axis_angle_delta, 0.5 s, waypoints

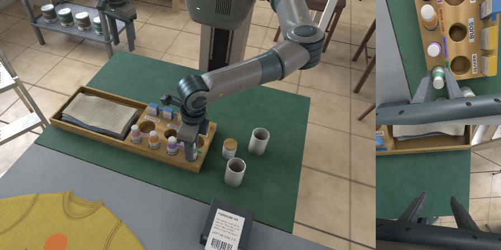R 428 -262 928, 0 0 -100, -18 -98 0, 66. L 735 148 827, -1 0 -100, -100 -4 1, 31. Camera 1239 329 1579, -61 -24 -76, -38 92 2

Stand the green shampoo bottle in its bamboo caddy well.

right position: 0.0 0.0 0.0; rotation: -0.99 -0.11 0.02 0.1
left position: 0.0 0.0 -0.5; rotation: 0.19 -0.98 -0.03 0.1; gripper: 2.8
